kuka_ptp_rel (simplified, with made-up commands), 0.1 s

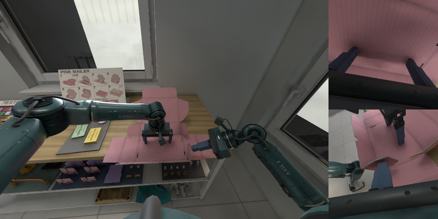R joints 6 42 -3 122 -92 78 -44, 386 -161 809, 20 80 -57, 97 -24 0, 0. L joints 91 11 -104 87 -97 74 -105, 480 -9 756, 15 -1 -99, 4 100 0, 110. Torso joints 260. Base. Camera 116 -8 1205, 82 -7 -57, -9 -100 0

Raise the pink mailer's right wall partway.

R: PTP_REL {A1 -5.48, A2 -0.02, A3 5.95, A4 -1.77, A5 3.38, A6 -2.53, A7 -4.97}
L: PTP_REL {A1 0.04, A2 -0.07, A3 0.00, A4 0.01, A5 -0.01, A6 0.05, A7 0.07}
L: GRIP(110.0)
